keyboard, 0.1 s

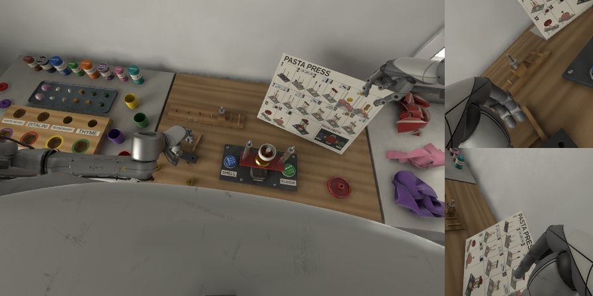R 435 428 354, 0 100 1, -45 -1 89, 14, tips 15 30 134, 17 72 136, 7 47 80, -11 44 72. L -155 692 314, 0 100 0, -48 0 -88, 49, tips 13 -18 134, 25 -84 135, 6 -84 136, -11 -43 72. Base. Head 9 66. Camera 1583, 0 91 41, 100 0 0

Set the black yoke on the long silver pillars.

L> a9 f4 s1 q2
